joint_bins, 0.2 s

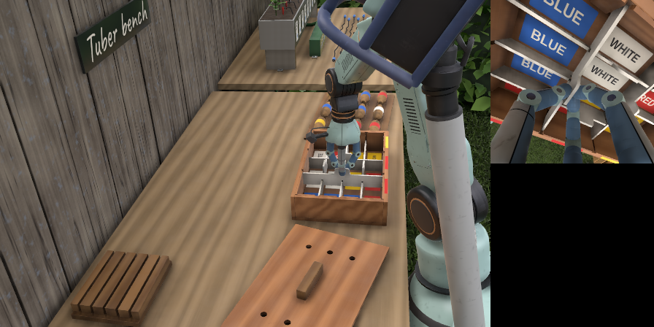R joints 45 1 125 12 48 26, 243 -241 81, 0 2 -100, 19 -98 -2, 0, tips 0 -9 146, 5 5 144, -5 5 145. Torso joints 156. Base. Camera -81 975 846, 39 -77 -50, -91 -40 -9

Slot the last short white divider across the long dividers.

127 133 131 130 120 127 36 128 128 128 128 128 128 128 128 128 128 128 128 128
